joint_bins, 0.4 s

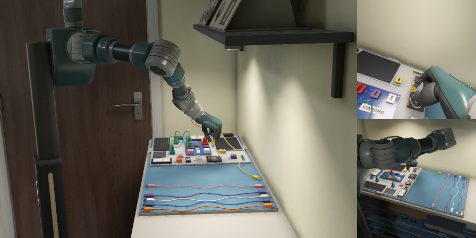R joints 85 57 -124 109 20 -50 125, 544 -224 100, 16 24 -96, 88 -47 3, 3, tips 15 34 124, 16 60 125, 7 45 62, -11 43 56, -22 42 51. Torso joints 854. Camera -222 -1780 593, 36 91 -23, 93 -37 -3

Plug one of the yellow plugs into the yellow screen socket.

119 111 137 93 129 166 121 0 128 128 128 128 128 128 128 128 128 128 128 128 128 128 128 128
